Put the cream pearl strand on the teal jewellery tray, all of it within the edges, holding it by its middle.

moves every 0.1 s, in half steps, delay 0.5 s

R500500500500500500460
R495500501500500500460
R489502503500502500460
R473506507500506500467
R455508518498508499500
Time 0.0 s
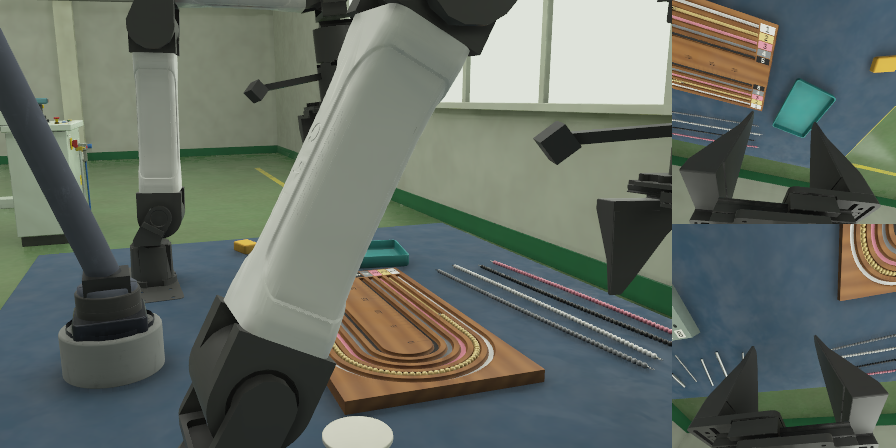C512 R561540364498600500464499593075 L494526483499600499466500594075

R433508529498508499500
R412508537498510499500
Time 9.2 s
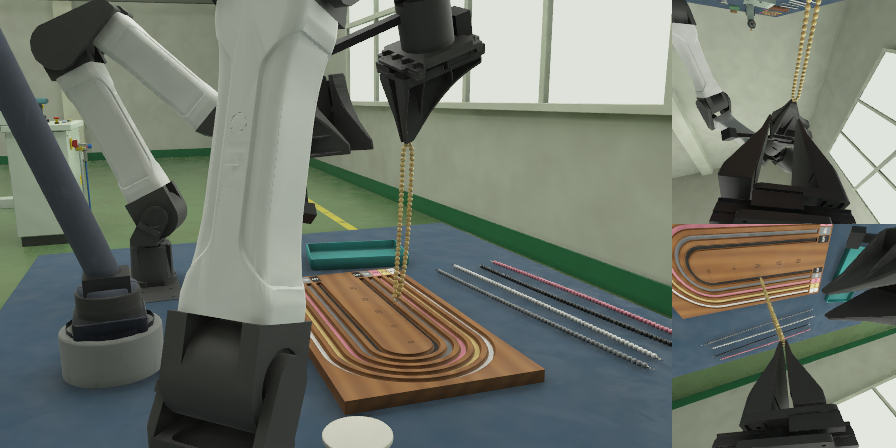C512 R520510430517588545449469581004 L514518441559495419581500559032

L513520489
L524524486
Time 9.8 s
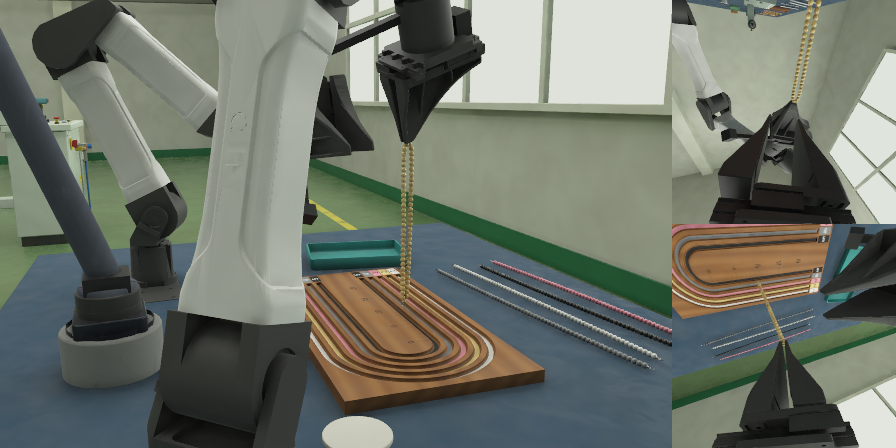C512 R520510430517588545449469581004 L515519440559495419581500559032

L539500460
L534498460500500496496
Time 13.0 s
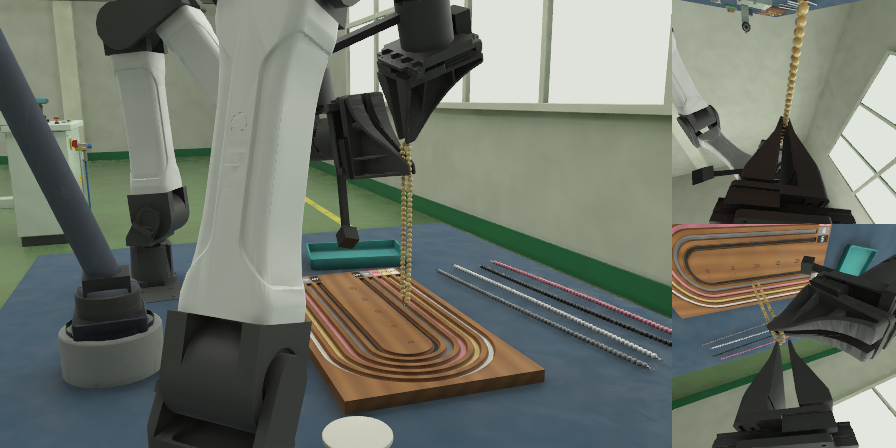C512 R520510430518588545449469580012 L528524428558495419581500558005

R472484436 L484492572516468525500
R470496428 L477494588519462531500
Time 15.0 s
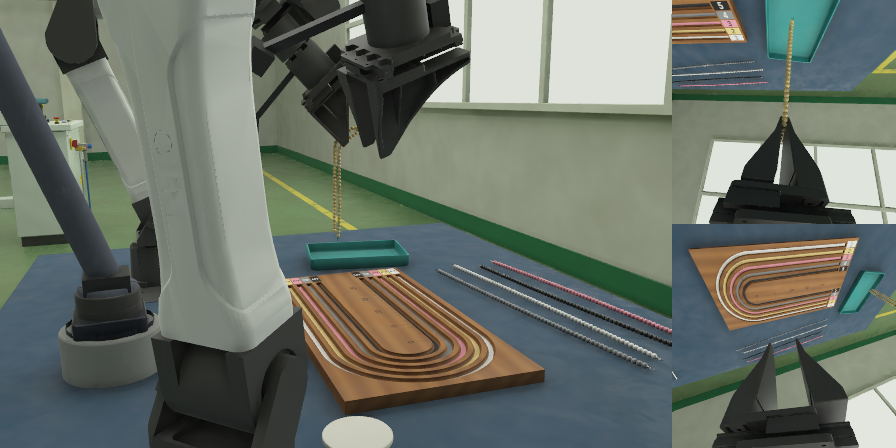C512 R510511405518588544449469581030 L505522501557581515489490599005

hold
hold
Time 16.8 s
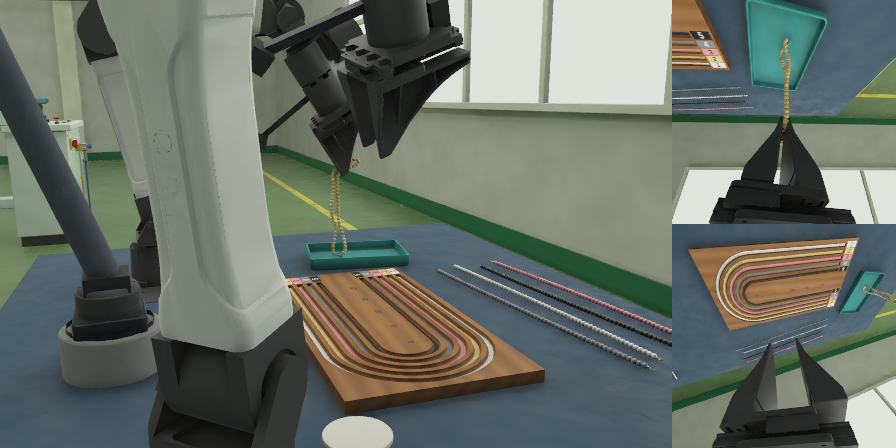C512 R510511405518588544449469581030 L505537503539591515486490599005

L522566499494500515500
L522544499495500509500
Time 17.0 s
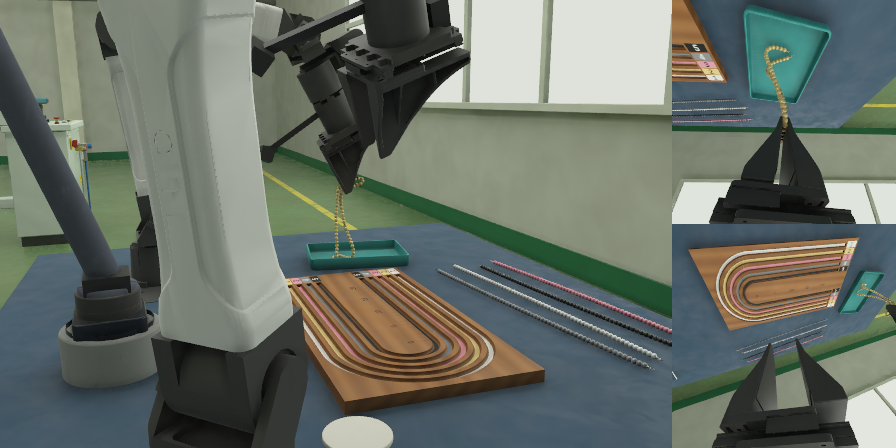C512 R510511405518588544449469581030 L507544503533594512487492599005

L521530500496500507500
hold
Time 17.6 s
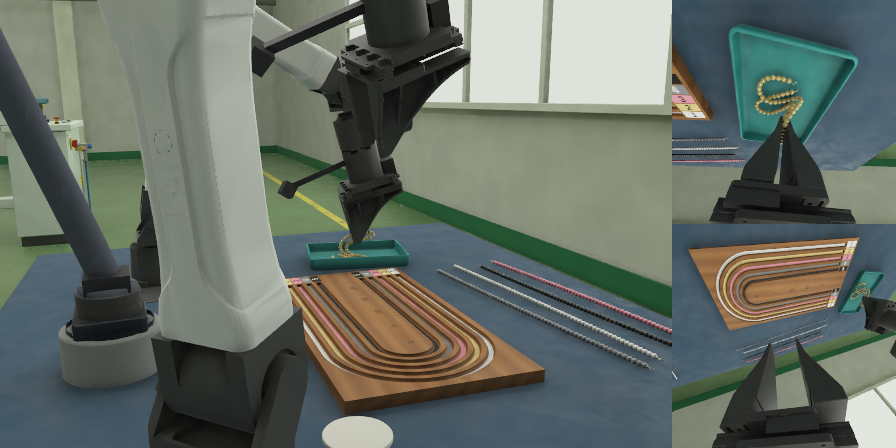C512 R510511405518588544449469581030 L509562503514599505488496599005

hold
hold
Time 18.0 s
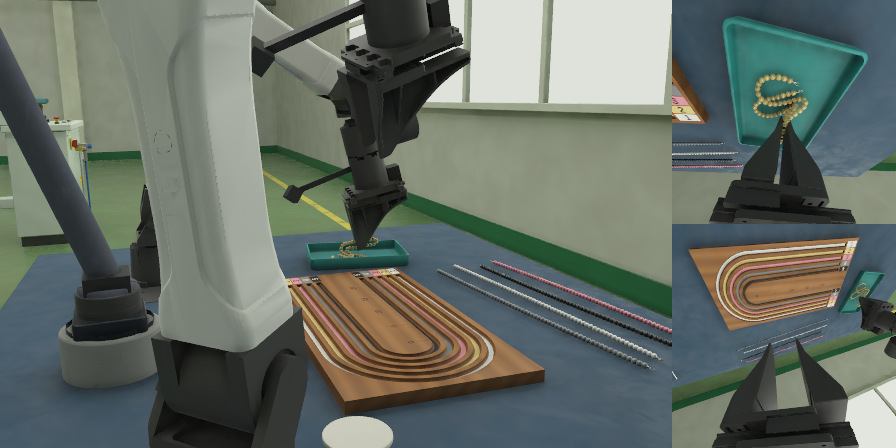C512 R510511405518588544449469581030 L510563503514599505488497599005

L501498498
L501490498
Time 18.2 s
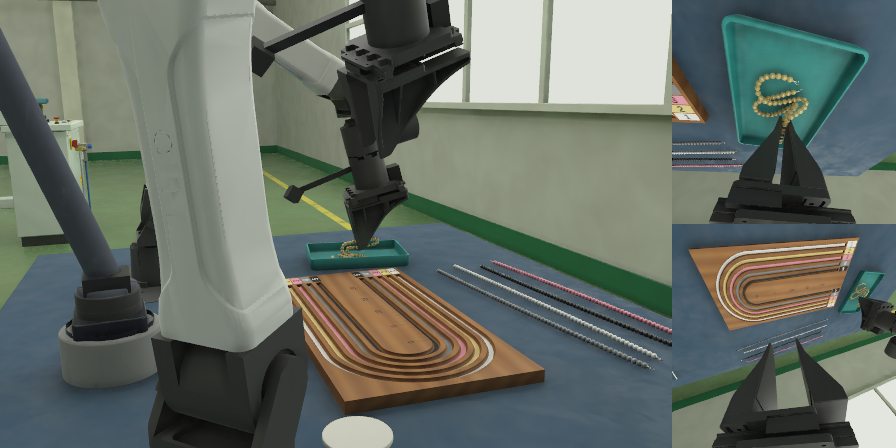C512 R510511405518588544449469581030 L511563503514599505488497599022

L502474497
L503456495
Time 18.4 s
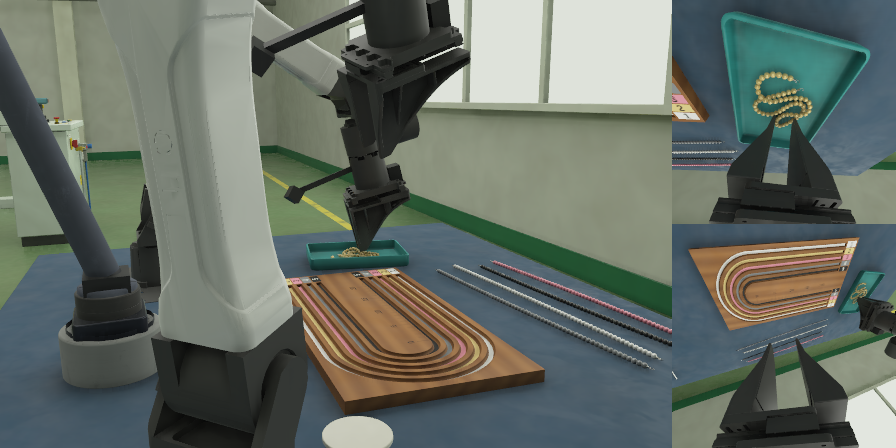C512 R510511405518588544449469581030 L511563503514599505488497599022

L501436494
L495424493
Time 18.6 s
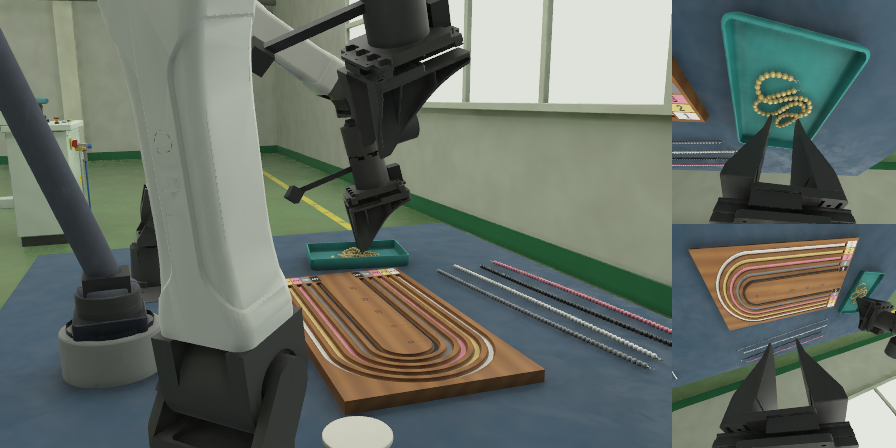C512 R510511405518588544449469581030 L511563503514599505488496599030

L483416493
L473416494
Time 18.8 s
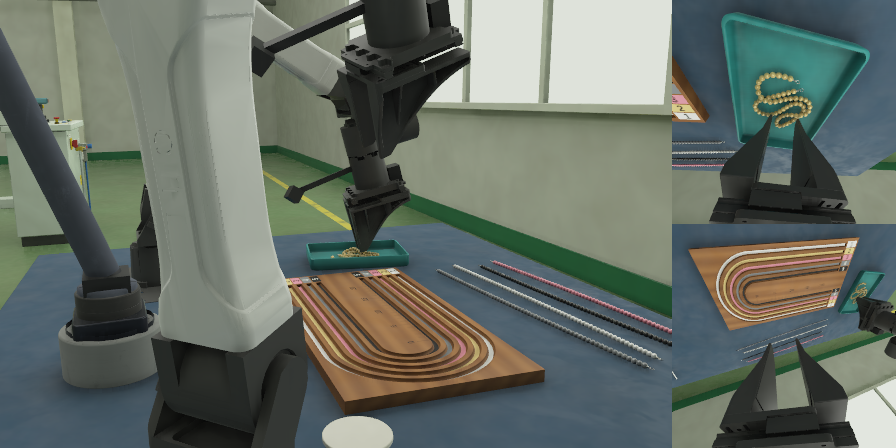C512 R510511405518588544449469581030 L511563503514599505488497599030

L467424493
L471436490
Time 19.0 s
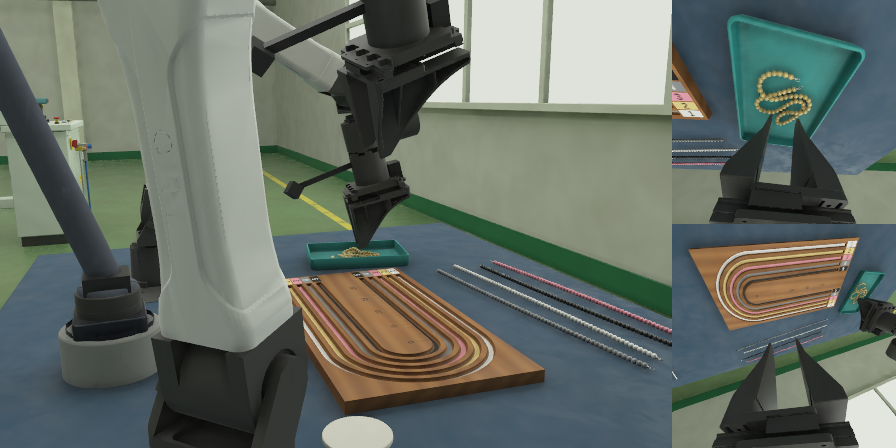C512 R510511405518588544449469581030 L511558503513599505488497599030

L477456492
L485472498
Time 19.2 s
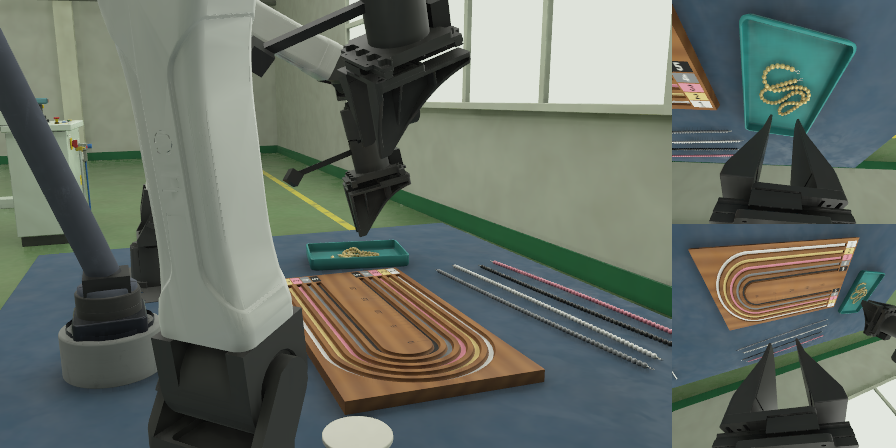C512 R510511405518588544449469581030 L510553502514599505488497599030

L491484500
hold
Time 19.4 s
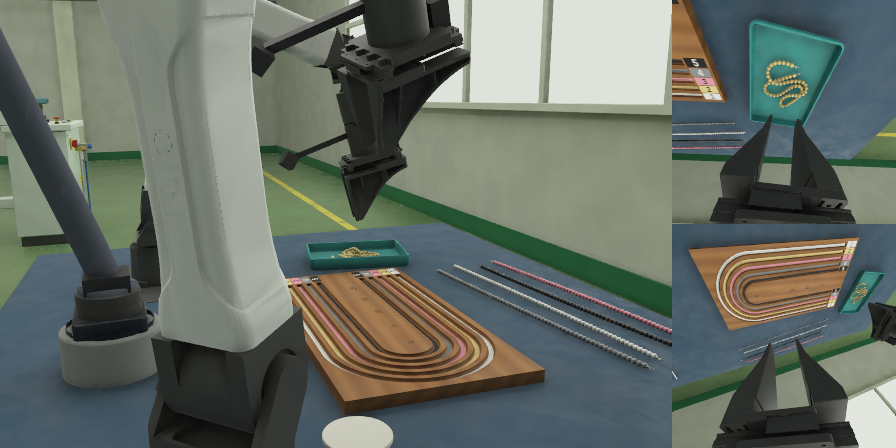C512 R510511405518588544449469581030 L507545502514599505488497599030

hold
hold
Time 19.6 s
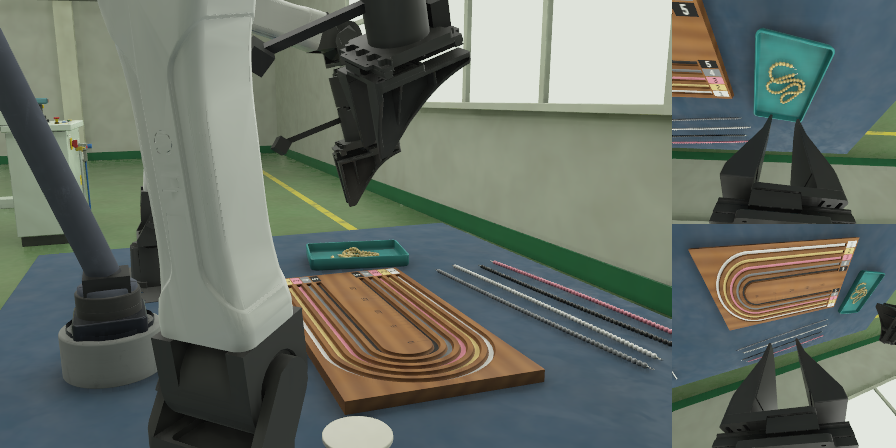C512 R510511405518588544449469581030 L505541501514599505488497599030

hold
hold
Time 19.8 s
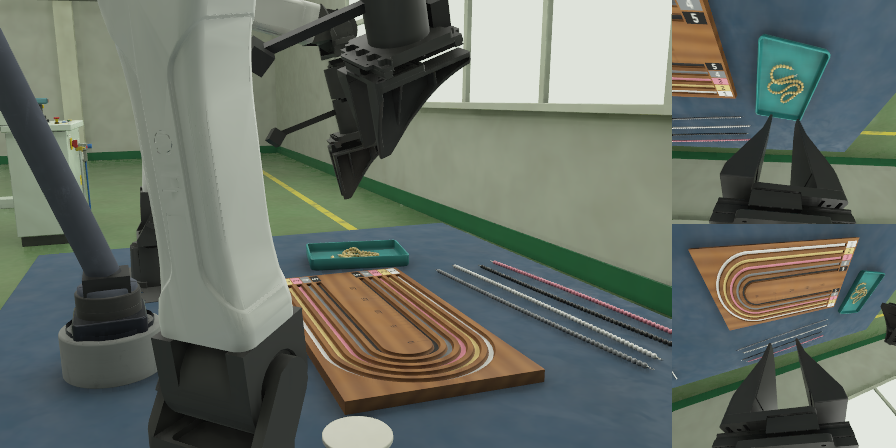C512 R510511405518588544449469581030 L504540501514599505488497599030

hold
hold
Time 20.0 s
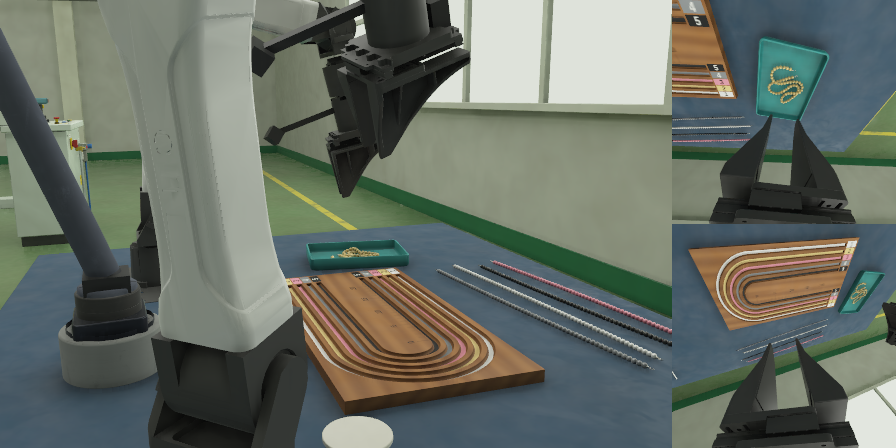C512 R510511405518588544449469581030 L504540501513599505488497599030

hold
hold
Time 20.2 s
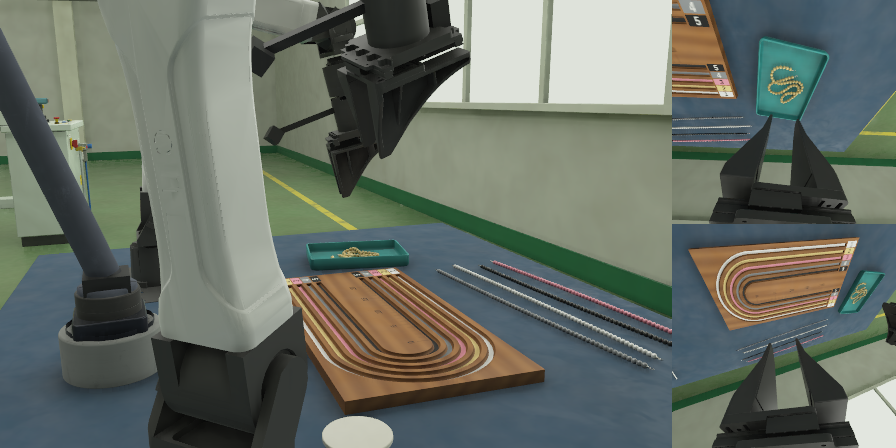C512 R510511405518588544449469581030 L504540501513599505488497599030

hold
hold
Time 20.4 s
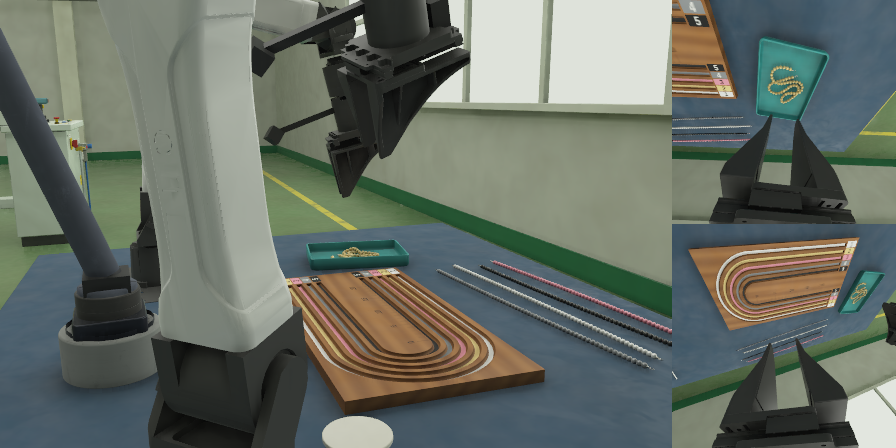C512 R510511405518588544449469581030 L504540501513599505488497599030

hold
hold
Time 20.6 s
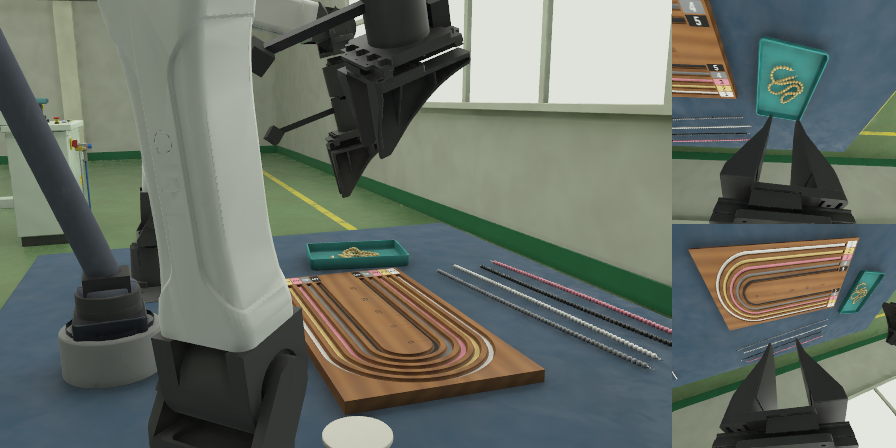C512 R510511405518588544449469581030 L504540501513599505488497599030

done
